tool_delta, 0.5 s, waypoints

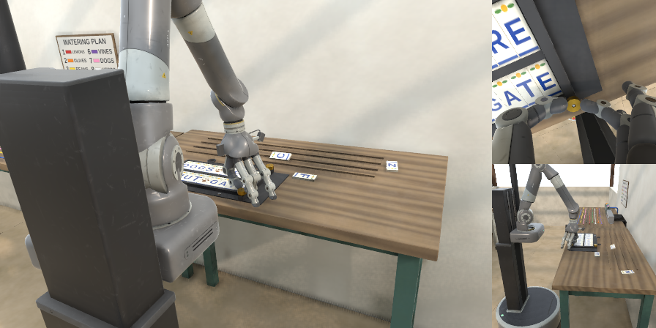R -38 490 994, 7 99 -9, 60 -12 -79, 20, tips 0 -23 158, 30 94 176, 0 20 161, -30 94 177. Base. Camera 1382, -2 38 92, 100 6 0

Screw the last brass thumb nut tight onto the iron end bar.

R494502504500497519485t500510495i500501499m500483492r500500500 B500500500
